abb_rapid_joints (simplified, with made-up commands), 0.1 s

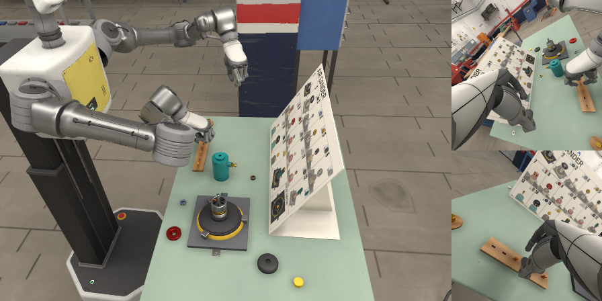R joints 79 21 -99 128 35 -97 127, 457 77 55, 0 0 -100, 100 3 0, 7, tips 17 35 122, 19 67 124, 6 47 80, -11 43 71. L joints 43 59 -21 126 83 -82 5, 571 219 234, 0 0 -100, -54 84 0, 14, tips 16 -29 122, 18 -72 124, 7 -47 80, -11 -43 72. Torso joints 778. Base. Camera 729 -917 910, -13 74 -66, 99 14 -4
T_ROB_R: MoveAbsJ [79.2,21.4,-99.4,128.0,35.0,-97.0,126.7], v10, fine, tool0;
T_ROB_R: g_MoveTo 6.6;
T_ROB_R: Set_thumb [17.0,34.6,122.1];
T_ROB_R: Set_index [18.5,67.2,123.9];
T_ROB_R: Set_middle [6.4,47.5,80.3];
T_ROB_R: Set_ring [-10.7,43.3,71.0];
T_ROB_L: MoveAbsJ [43.1,59.4,-21.3,125.6,82.7,-81.7,5.3], v10, fine, tool0;
T_ROB_L: g_MoveTo 14.3;
T_ROB_L: Set_thumb [16.1,-29.1,122.3];
T_ROB_L: Set_index [18.0,-72.2,123.9];
T_ROB_L: Set_middle [6.6,-47.0,80.3];
T_ROB_L: Set_ring [-10.9,-43.5,71.7];
Set_torso [778.0];
Set_base [0.0,0.0,0.0];

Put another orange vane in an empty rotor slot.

T_ROB_R: MoveAbsJ [77.5,20.1,-101.4,125.7,32.6,-95.8,127.1], v150, fine, tool0;
T_ROB_R: g_MoveTo 6.7;
T_ROB_R: Set_thumb [17.2,34.4,122.1];
T_ROB_R: Set_index [18.3,66.9,123.1];
T_ROB_R: Set_middle [6.1,47.2,81.2];
T_ROB_R: Set_ring [-10.7,44.1,70.6];
T_ROB_L: MoveAbsJ [43.0,59.3,-21.4,125.7,82.6,-81.6,5.2], v10, fine, tool0;
T_ROB_L: g_MoveTo 14.0;
T_ROB_L: Set_thumb [16.1,-29.6,121.9];
T_ROB_L: Set_index [18.0,-71.8,123.7];
T_ROB_L: Set_middle [6.6,-47.0,80.5];
T_ROB_L: Set_ring [-10.9,-43.5,71.8];
Set_torso [779.0];
Set_base [0.1,0.0,0.0];
